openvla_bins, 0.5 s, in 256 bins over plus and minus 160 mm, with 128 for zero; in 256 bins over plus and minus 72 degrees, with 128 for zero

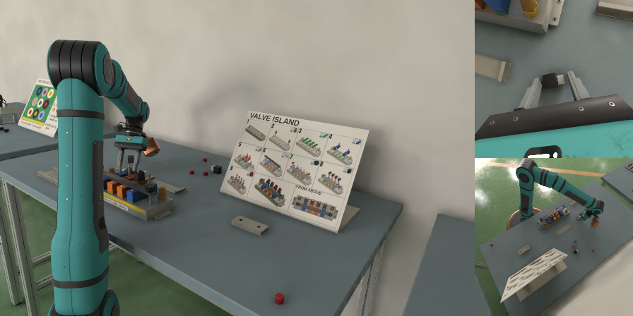R -418 37 1268, -11 98 -17, -99 -9 14, 52. Camera 469, 4 -95 -31

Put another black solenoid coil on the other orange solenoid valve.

128 134 130 128 128 128 120
